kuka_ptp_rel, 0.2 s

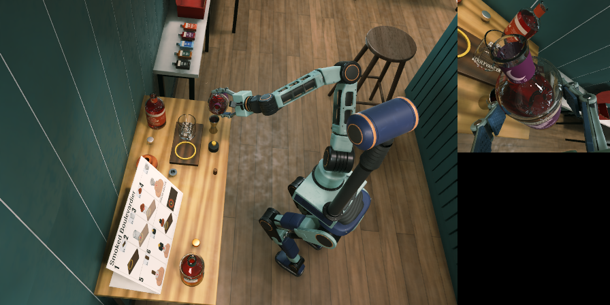R joints 54 46 105 123 77 -61 15, 580 154 1044, 82 9 -57, 57 -28 78, 87. Torso joints 225. Base. Camera -99 1011 2330, 31 -45 -84, -75 -65 7

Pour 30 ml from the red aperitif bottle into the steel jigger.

PTP_REL {A1 -3.07, A2 -1.37, A3 3.52, A4 -1.38, A5 6.94, A6 -2.28, A7 4.16}
GRIP(77.7)
